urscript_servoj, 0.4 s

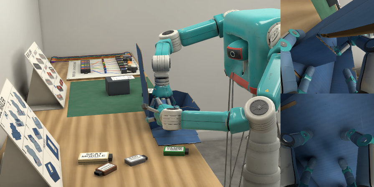R joints 78 18 -78 81 -102 82 145, 438 -2 815, -1 0 -100, -39 92 0, 68, tips 0 -42 123, 38 0 123, 0 40 123, -38 0 123. L joints 30 41 -34 83 -53 60 -69, 465 128 859, 2 -98 -20, 30 -19 94, 87, tips 0 55 123, 56 0 123, 0 -46 124, -55 0 124. Torso joints 417. Base. Camera 713 1724 1372, -10 -96 -26, -99 12 -4
servoj([1.3586, 0.3182, -1.3650, 1.4090, -1.7760, 1.4316, 2.5232]) # right
rq_move(117) # right
set_thumb([0.000, -0.042, 0.123]) # right
set_index([0.038, 0.000, 0.123]) # right
set_middle([0.000, 0.040, 0.123]) # right
set_ring([-0.038, 0.000, 0.123]) # right
servoj([0.5310, 0.7096, -0.6013, 1.4515, -0.9211, 1.0415, -1.2018]) # left
rq_move(79) # left
set_thumb([0.000, 0.055, 0.123]) # left
set_index([0.056, 0.000, 0.123]) # left
set_middle([0.000, -0.046, 0.124]) # left
set_ring([-0.055, 0.000, 0.124]) # left
set_torso([0.417])
set_base([0.000, 0.000, 0.0000])

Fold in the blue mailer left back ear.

servoj([1.4093, 0.3675, -1.3183, 1.5168, -1.7254, 1.4907, 2.5744]) # right
rq_move(58) # right
set_thumb([0.000, -0.055, 0.123]) # right
set_index([0.057, 0.000, 0.123]) # right
set_middle([0.000, 0.055, 0.123]) # right
set_ring([-0.063, 0.000, 0.123]) # right
servoj([0.5186, 0.6996, -0.6030, 1.4441, -0.9209, 1.0432, -1.2170]) # left
rq_move(33) # left
set_index([0.046, 0.000, 0.124]) # left
set_middle([0.000, -0.069, 0.119]) # left
set_ring([-0.055, 0.000, 0.123]) # left
